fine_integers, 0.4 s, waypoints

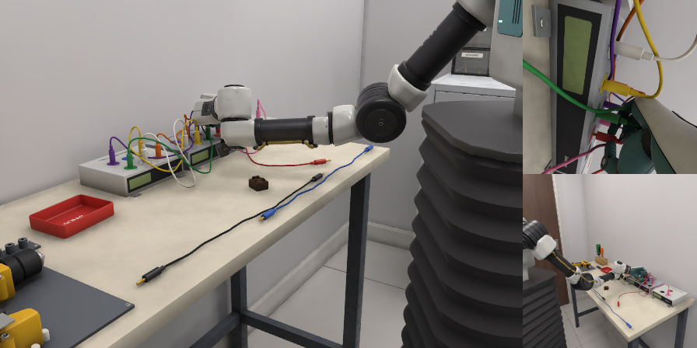R 549 -540 71, -21 -87 -44, 97 -26 4, 0, tips 15 35 105, 19 57 107, 7 44 69, -10 40 60, -21 40 55. Base. Camera 376 741 390, 5 -94 -33, -100 -5 -1
54888,-54022,7106,17712,13242,-10659,1,1510,3529,10549,1907,5673,10731,652,4387,6928,-996,4030,6040,-2147,4002,5488,0,0,0

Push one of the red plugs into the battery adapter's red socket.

54919,-54241,8189,17712,13239,-10645,590,1910,3229,10649,1807,6273,10731,655,4395,7377,-1016,4067,6396,-2143,3985,5823,-2,9,0
